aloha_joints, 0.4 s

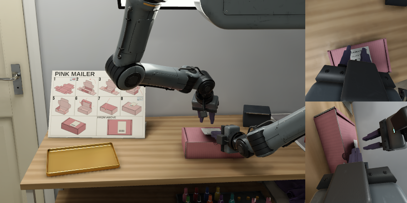R joints -11 5 -51 66 32 21 -72, 372 17 93, 91 36 -21, 23 0 97, 0. L joints 18 21 -57 86 -13 -53 51, 471 36 117, 46 -19 -87, -38 -93 0, 32. Torso joints 741. Base. Camera -900 281 655, 95 -2 -32, -2 -100 0
[0.312, 0.366, -1.001, 1.501, -0.223, -0.922, 0.895, 0.35, -0.184, 0.088, -0.890, 1.144, 0.562, 0.359, -1.250, 0.00, 0.741, 0.000, 0.000, 0.000]

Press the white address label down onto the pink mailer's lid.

[0.328, 0.308, -1.067, 1.383, -0.135, -0.863, 0.863, 0.35, -0.185, 0.091, -0.889, 1.150, 0.554, 0.340, -1.246, 0.00, 0.741, 0.000, 0.000, 0.000]
